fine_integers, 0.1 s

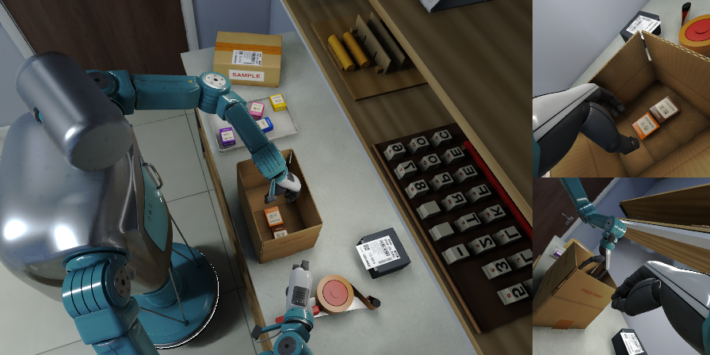R 462 -235 232, 24 52 -82, 35 74 57, 0, tips 15 41 124, 21 51 126, 5 49 125. L 476 10 150, -32 -3 -95, -94 -9 32, 57, tips 15 -11 124, 21 -82 125, 4 -83 125. Base. Camera 292 -455 1161, 14 47 -87, 98 -22 4
46197,-23466,23152,6294,28110,8805,0,1484,4089,12418,2126,5099,12556,466,4916,12509,47637,1039,14951,21311,-19450,-3145,5653,1494,-1071,12444,2125,-8189,12520,396,-8260,12538,0,0,0

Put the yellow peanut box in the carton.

46198,-23468,23125,6298,28114,8797,0,1516,4293,12301,2093,4860,12473,389,4809,12459,47410,2420,21854,21273,-19443,-3247,5685,1510,-1052,12440,2117,-8255,12518,401,-8290,12542,7,-23,0
